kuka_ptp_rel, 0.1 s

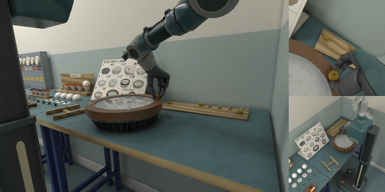R joints 31 66 -77 132 6 -73 92, 376 -197 101, 1 0 -100, 98 -20 1, 22, tips 13 29 124, 23 68 125, 6 63 125, -10 43 56, -22 42 51. Torso joints 822. Base. Camera -248 -545 249, 82 54 -21, 54 -84 -5

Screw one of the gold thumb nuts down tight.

PTP_REL {A1 0.14, A2 0.10, A3 0.13, A4 0.20, A5 0.27, A6 -0.11, A7 -0.13}
GRIP(35.4)
SET_index({index_x 0.0, index_y -1.4, index_z 0.0})
SET_ring({ring_x 0.0, ring_y -1.0, ring_z 4.0})
SET_little({little_x 0.0, little_y 0.0, little_z 1.0})
